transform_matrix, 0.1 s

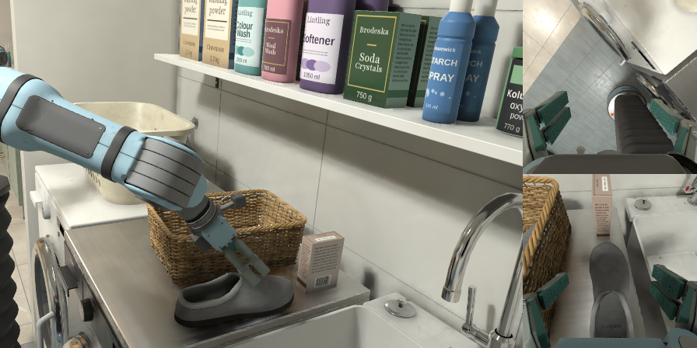R 331 -558 104, 40 -54 -74, -79 -61 2, 120. L 552 212 209, 0 0 -100, 0 -100 0, 120. Camera -548 -740 580, 94 18 -30, 21 -97 8
right matrix: 0.468 -0.790 0.397 0.331 -0.579 -0.613 -0.537 -0.558 0.667 0.021 -0.745 0.104; gripper: 0.120
left matrix: 1.000 0.001 -0.001 0.552 0.001 -1.000 0.000 0.212 -0.001 0.000 -1.000 0.209; gripper: 0.120

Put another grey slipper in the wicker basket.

right matrix: 0.478 -0.785 0.395 0.329 -0.584 -0.620 -0.524 -0.557 0.656 0.020 -0.755 0.100
left matrix: 1.000 0.000 0.000 0.552 0.000 -1.000 0.000 0.212 0.000 0.000 -1.000 0.209
